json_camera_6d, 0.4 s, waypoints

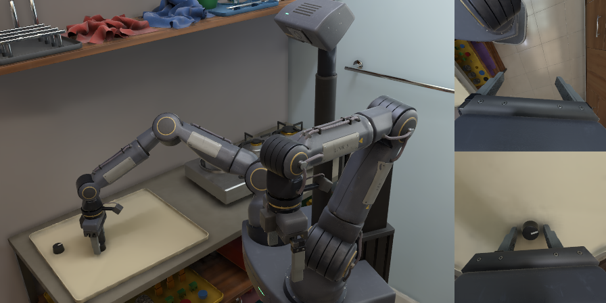R -428 313 1606, 5 90 44, -1 44 -90, 55. L 114 210 959, 5 90 44, 30 40 -86, 110. Base. Camera 1781, -5 -90 -44
{"right": {"position": [-0.428, 0.313, 1.606], "rotation": [0.999, -0.038, -0.031, -0.011, 0.440, -0.898], "gripper": 0.055}, "left": {"position": [0.114, 0.210, 0.959], "rotation": [0.952, -0.178, 0.251, 0.303, 0.403, -0.864], "gripper": 0.110}, "base": [0.000, 0.000, 0.000]}

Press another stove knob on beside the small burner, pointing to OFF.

{"right": {"position": [-0.428, 0.312, 1.605], "rotation": [0.999, -0.039, -0.032, -0.012, 0.438, -0.899], "gripper": 0.024}, "left": {"position": [0.114, 0.210, 0.959], "rotation": [0.952, -0.177, 0.251, 0.303, 0.402, -0.864], "gripper": 0.110}, "base": [0.000, 0.000, 0.000]}
